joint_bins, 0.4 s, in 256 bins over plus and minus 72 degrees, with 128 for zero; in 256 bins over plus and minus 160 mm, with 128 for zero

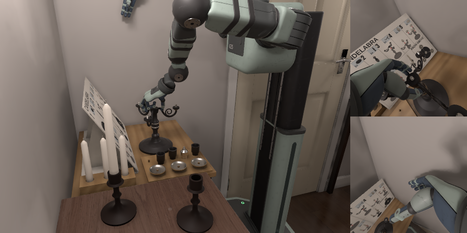R joints 170 -1 14 95 38 -50 67, 517 -206 539, 32 34 -89, 20 -94 -28, 81, tips 13 -10 103, 18 89 104, 3 90 105, -11 90 102. L joints 104 13 53 117 33 38 -3, 435 -40 171, -6 -33 -94, -98 18 0, 49, tips 13 -8 104, 20 -70 106, 6 -69 106, -8 -34 53. Torso joints 805. Base. Camera 515 884 515, -16 -91 -38, -98 18 -1

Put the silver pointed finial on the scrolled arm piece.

128 128 128 128 128 128 128 255 128 128 128 128 128 128 128 128 128 128 128 128 134 132 129 133 129 125 128 149 128 127 128 128 128 128 128 128 128 128 128 129 128 128 128 128
